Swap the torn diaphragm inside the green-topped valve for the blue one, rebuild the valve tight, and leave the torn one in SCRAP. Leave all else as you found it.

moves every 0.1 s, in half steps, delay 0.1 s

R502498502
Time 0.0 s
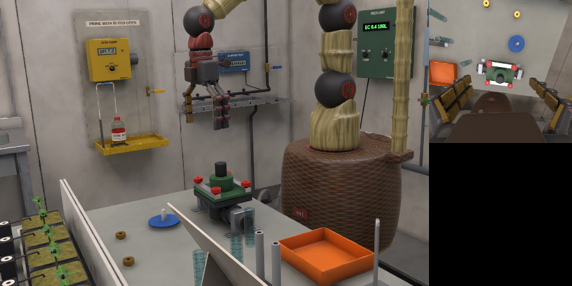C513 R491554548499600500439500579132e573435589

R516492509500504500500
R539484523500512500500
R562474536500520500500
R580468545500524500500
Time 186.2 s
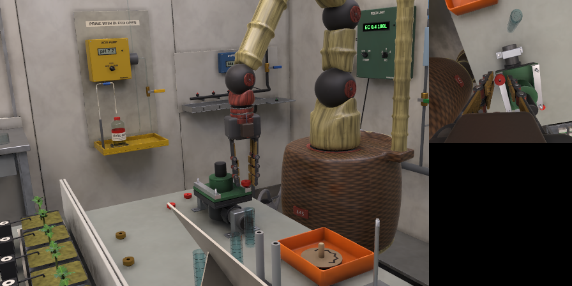C513 R517593546500600500407500463034e570442583

R502496502500370500500
R502496502500370500500
R500496502498370500500
R502496502498372498500
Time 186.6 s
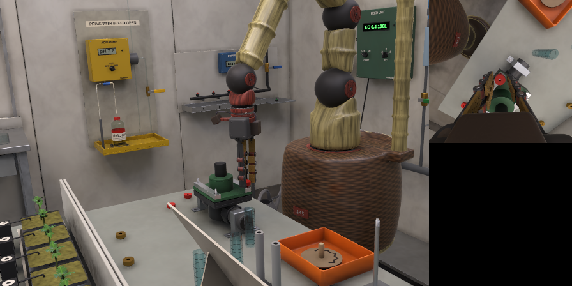C513 R517593546500600500471500404034e570442583

R503496504500380498487
R501498504500420500500
hold
R500498502
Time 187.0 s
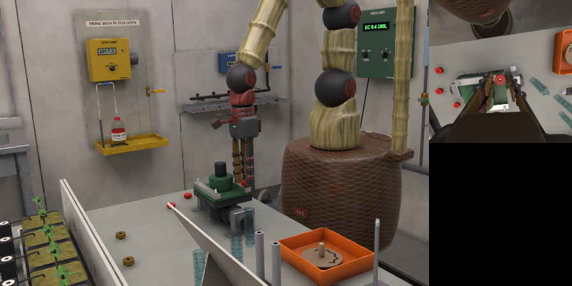C513 R517593546500600500538500408033e570441583

hold
R500496502500500500500
hold
R500496502500500500493
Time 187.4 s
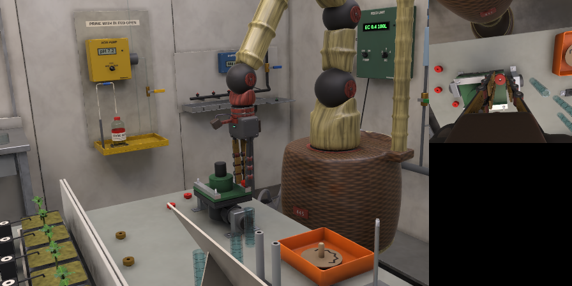C513 R517593546500600500539500408025e570442583

R500496502500500500504
hold
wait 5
R500496502500550500500
R500496502500600500500
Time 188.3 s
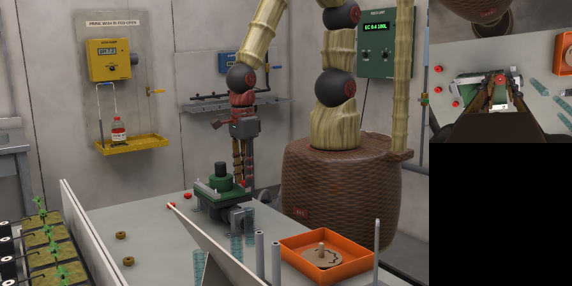C513 R517593546500600500539500408025e570442583

R500496502500628502500
R500496502500628502500
R500496502500628500500
R500496502500630500500
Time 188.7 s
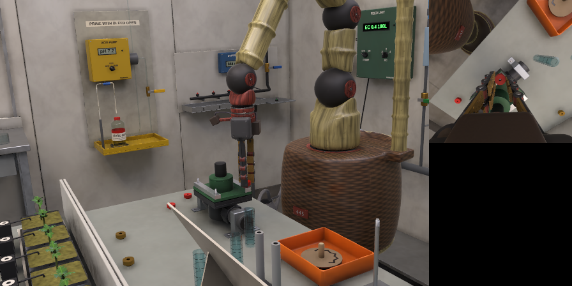C513 R517593546499600500464500407025e570441583

R500496502500630500500
R500496502500630500500
R500496502500630500500
R500498502500630500500
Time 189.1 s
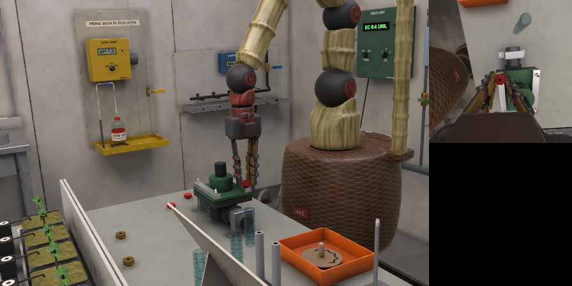C513 R517593546500600500405500470025e570442583

R500498500500628500500
R500498500500628500500
R500498500500630500500
R500498500500630502500
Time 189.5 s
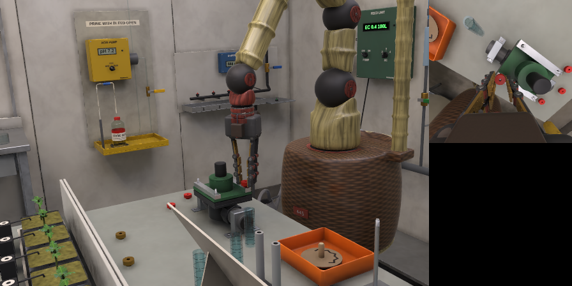C513 R517593546500600500417500555025e570442583

R500498500500630502500
R500498502500630502500
R500498502500630502500
R500498502500630502500
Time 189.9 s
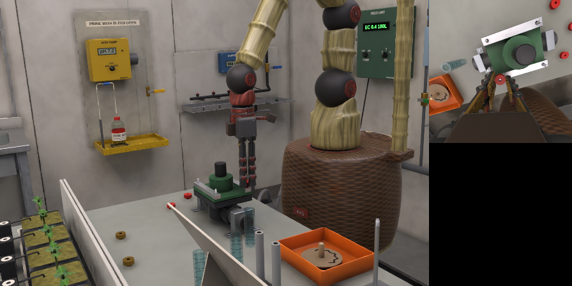C513 R517593546500600500492500600025e570442583

R500498502500630500500
R500498502500630500500
R500498502500628500500
R500498502502628502500
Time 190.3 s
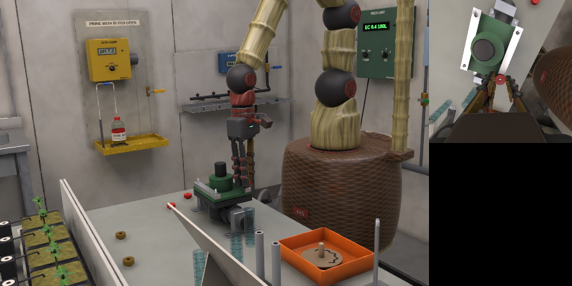C513 R517593546500600500573500568025e570441583

R500498502502630502500
R500498502502630500500
R498498502500630500500
R500498502500620502510
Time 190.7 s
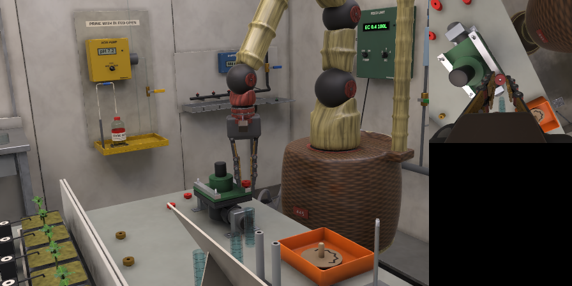C513 R517593546500600500599500486025e570442583

R500498502500580502509
hold
R500496502500506500500
hold
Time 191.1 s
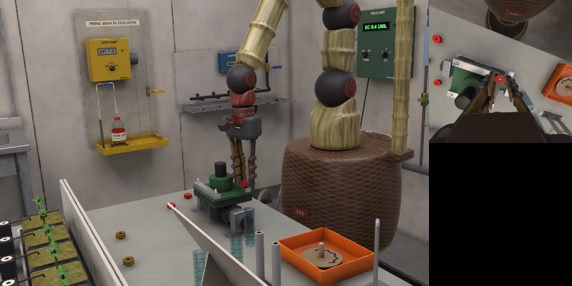C513 R517593546500600500575500434025e570441583

hold
R501498504
hold
hold
hold
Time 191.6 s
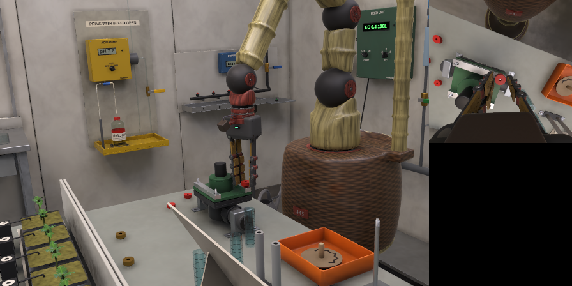C513 R517593546500600500575500434034e570441583

R500498502500450500500
R500498502500400500500
R500498502498374500500
R501496504498372498500
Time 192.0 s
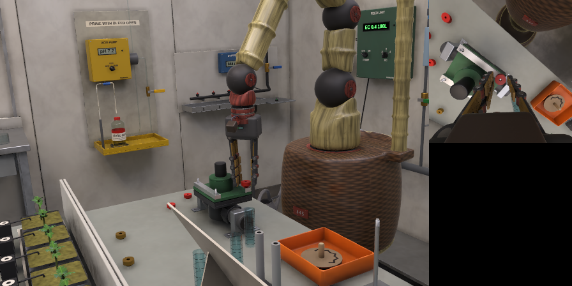C513 R517593546500600500596500472034e570442583

R501496504500370498500
R501496504500370500500
R501498504500370500500
R501498504498372498500
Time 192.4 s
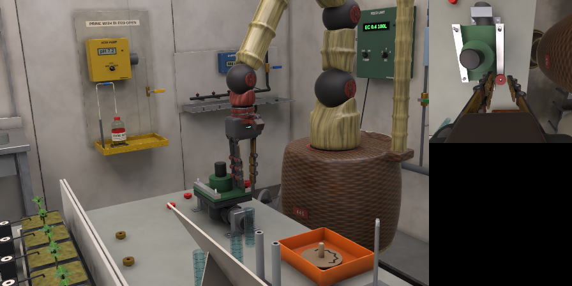C513 R517593546500600500582500557034e570441583

R500498502500372498500
R498496502500372500500
R500496502498370500500
R500498502498370498500
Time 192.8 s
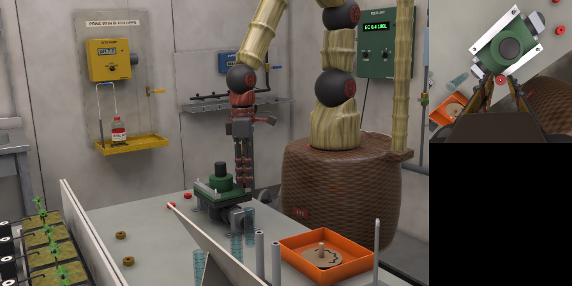C513 R517593546500600500507500600034e570441583

R501498504500370498500
R498498502500370500500
R498496502498372500500
R500496502498372500500
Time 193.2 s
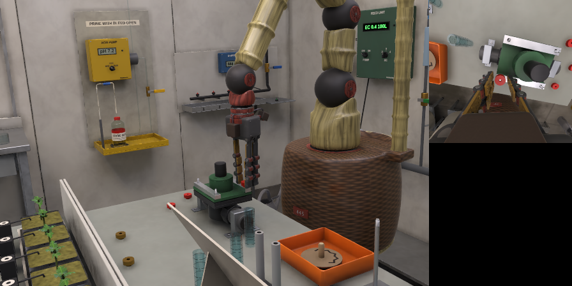C513 R517593546500600500426500567034e570442583

R500498502500372500500
R502498502500370500500
R500498502500370498500
R500496502498370498500
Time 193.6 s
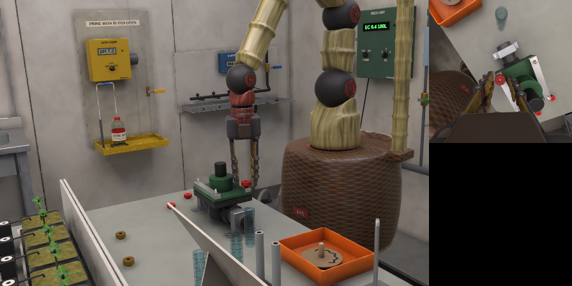C513 R517593546500600500400500496034e570442583

R500498502498372500500
R502498502498372500500
R502498502500370500500
R500496502500370500500
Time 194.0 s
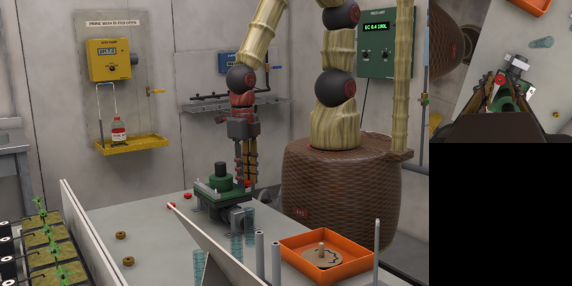C513 R517593546500600500450500413034e570442583

R500496502498370500500
R502496502498380498487
R503498504500420500500
R500498502500466500500
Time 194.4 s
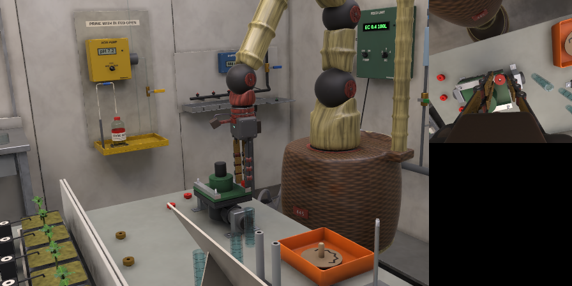C513 R517593546500600500533500405034e570441583

hold
hold
hold
hold
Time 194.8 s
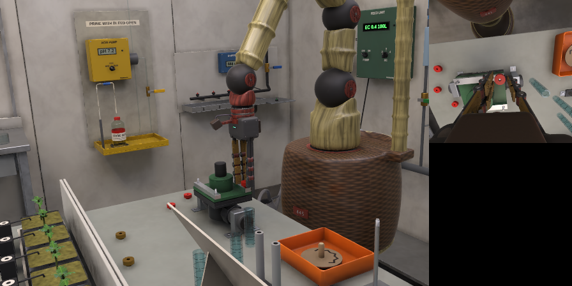C513 R517593546500600500539500408034e570442583

hold
hold
hold
hold
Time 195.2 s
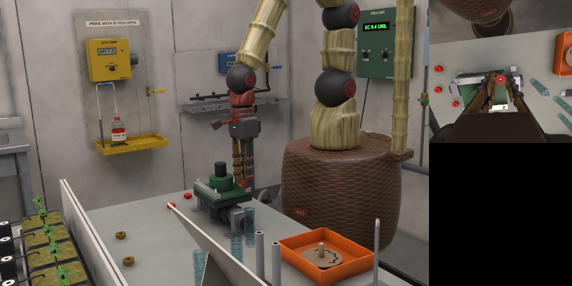C513 R517593546500600500539500408026e570442583

R502496502500500500493
R502496502500500500504
hold
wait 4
R502496500500550500500
